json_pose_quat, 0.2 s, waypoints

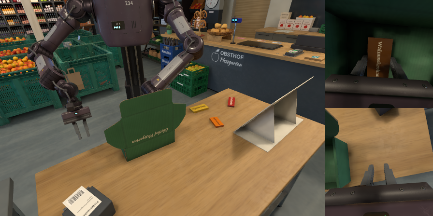R 484 -229 930, 35 14 -93, 36 -93 0, 24. L 391 79 802, 13 5 -99, 37 -93 0, 54. Base. Camera 1123 71 1427, -85 8 -53, 12 99 -5
{"right": {"position": [0.484, -0.229, 0.930], "rotation": [0.036, -0.965, -0.179, -0.189], "gripper": 0.024}, "left": {"position": [0.391, 0.079, 0.802], "rotation": [0.014, -0.980, -0.187, -0.069], "gripper": 0.054}, "base": [0.000, 0.000, 0.000]}

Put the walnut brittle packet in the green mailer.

{"left": {"gripper": 0.074}}
